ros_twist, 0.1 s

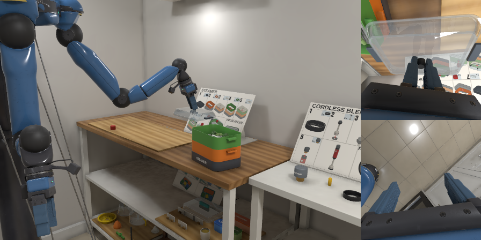R 288 -535 84, 19 -29 -94, 27 -90 33, 94. L 633 389 222, 32 15 -94, -42 91 0, 17. Base. Camera 670 -1253 530, -6 97 -22, 100 6 0

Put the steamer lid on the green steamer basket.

right_twist: {linear: {x: 0.000, y: 0.000, z: 0.000}, angular: {x: 0.00, y: 0.00, z: 0.00}}
right_gripper: {position: 0.094}
left_twist: {linear: {x: 0.101, y: -0.198, z: 0.037}, angular: {x: 0.01, y: 0.00, z: -0.11}}
left_gripper: {position: 0.000}
cmd_vel: {linear: {x: 0.000, y: 0.000}, angular: {z: 0.00}}
